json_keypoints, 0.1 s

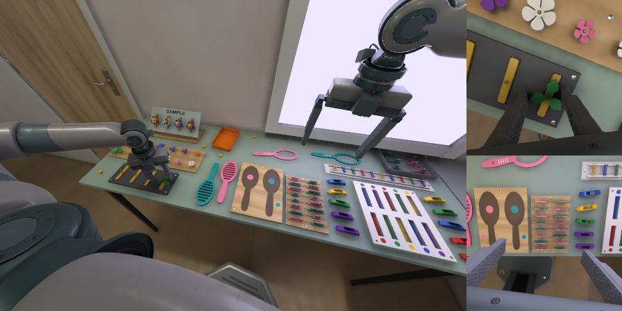R 511 -108 296, 0 0 -100, 0 -100 0, 128. L 371 459 20, 0 0 -100, 61 -79 0, 55. Base. Camera 128 31 593, 63 25 -74, 36 -93 0
{"right": {"points": [511.4, -107.7, 415.8, 511.2, -34.0, 295.6, 511.1, -182.0, 295.9]}, "left": {"points": [370.4, 458.6, 139.9, 393.8, 428.7, 20.0, 347.8, 488.4, 19.8]}, "base": [0.0, 0.0, 0.000]}

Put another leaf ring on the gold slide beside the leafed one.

{"right": {"points": [511.2, -108.0, 415.8, 511.1, -34.1, 295.8, 511.0, -182.1, 295.9]}, "left": {"points": [370.8, 458.3, 146.7, 394.1, 428.3, 26.8, 348.0, 488.0, 26.7]}, "base": [0.0, 0.2, 0.000]}
